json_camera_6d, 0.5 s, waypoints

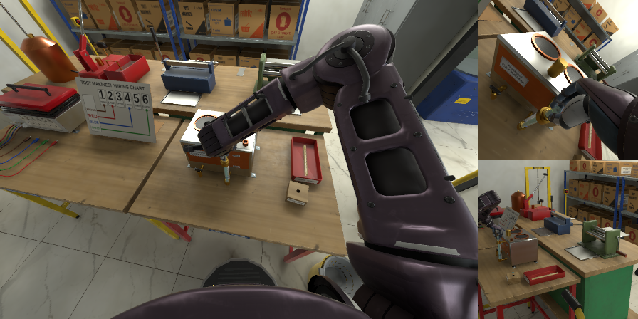R -53 -14 559, 1 61 79, 13 -79 60, 8, tips 12 28 105, 19 49 106, 5 48 105, -8 36 47, -18 35 43. Base. Camera 652, 0 -61 -79
{"arm": {"position": [-0.053, -0.014, 0.559], "rotation": [-0.992, -0.095, 0.083, 0.126, -0.787, 0.604], "gripper": 0.008, "thumb": [0.012, 0.028, 0.105], "index": [0.019, 0.049, 0.106], "middle": [0.005, 0.048, 0.105], "ring": [-0.008, 0.036, 0.047], "little": [-0.018, 0.035, 0.043]}, "base": [0.000, 0.000, 0.000]}

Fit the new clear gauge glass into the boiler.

{"arm": {"position": [-0.053, -0.014, 0.559], "rotation": [-0.992, -0.095, 0.083, 0.126, -0.786, 0.605], "gripper": 0.027, "thumb": [0.012, 0.019, 0.104], "index": [0.019, 0.060, 0.106], "middle": [0.005, 0.059, 0.105], "ring": [-0.008, 0.034, 0.051], "little": [-0.018, 0.033, 0.047]}, "base": [0.000, 0.000, 0.000]}
